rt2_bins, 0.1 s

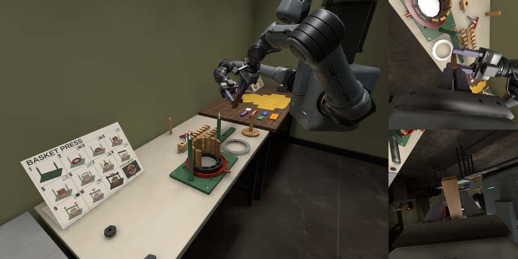R 376 -73 358, -38 80 -46, -90 -43 0, 46. L 361 -39 417, 19 -42 -89, 37 -81 46, 11. Base. Camera 516 904 664, 7 -90 -44, -100 -7 -2

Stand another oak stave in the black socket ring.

0 133 121 130 126 126 128 131 128 128 128 128 128 128 255 128 128 128
